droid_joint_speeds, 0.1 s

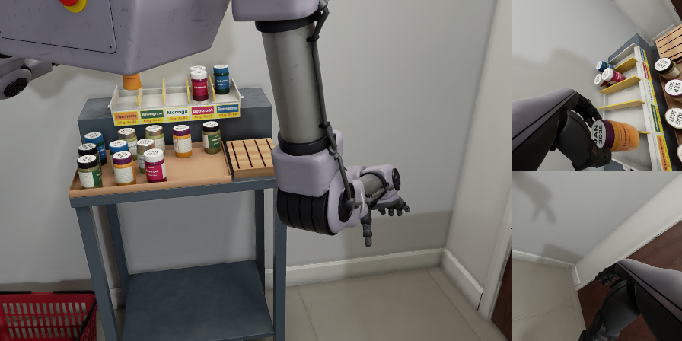R joints 3 6 72 165 28 -166, 513 -244 741, 18 -20 -96, 98 -6 20, 96, tips 15 -12 123, 26 105 124, 5 106 125, -16 106 122, -40 102 103. L joints 7 41 111 21 -75 -5, 509 507 1064, 6 42 -91, -99 17 1, 43, tips 15 -16 124, 23 -75 126, 5 -74 125, -12 -42 56, -28 -40 51. Torso joints 560. Base. Camera -425 -476 1365, 76 46 -45, 51 -86 -2

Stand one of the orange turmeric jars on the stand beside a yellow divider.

[0.00, 0.00, 0.00, 0.00, 0.00, 0.00, 0.00, 0.000, 0.000, 0.000, 0.000, 0.000, 0.000, 0.000, 0.000, 0.000, 0.000, 0.000, 0.000, 0.000, 0.000, 0.000, 0.32, 0.10, -0.85, 0.41, 0.57, -0.69, 0.71, 0.000, 0.000, 0.000, 0.000, 0.000, 0.000, 0.000, 0.000, 0.000, 0.000, 0.000, 0.000, 0.000, 0.000, 0.000, 0.000, 0.000, 0.000, 0.00]
